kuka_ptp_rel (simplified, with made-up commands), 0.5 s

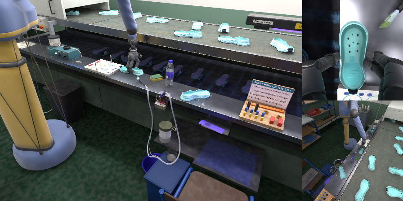R joints 21 93 -81 89 -29 4 -65, 289 -867 781, 0 2 -100, -90 44 0, 65, tips 0 -44 172, 15 43 174, -15 43 174. Torso joints 916. Base. Camera -1387 -1118 1562, 83 4 -55, 6 -100 1

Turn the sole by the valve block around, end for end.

PTP_REL {A1 0.80, A2 3.92, A3 1.20, A4 4.10, A5 -1.92, A6 0.08, A7 7.34}
GRIP(46.9)
SET_thumb({thumb_x 0.0, thumb_y 4.0, thumb_z -1.3})
SET_index({index_x 0.0, index_y -2.1, index_z -1.3})
SET_middle({middle_x 0.0, middle_y -2.3, middle_z -1.2})
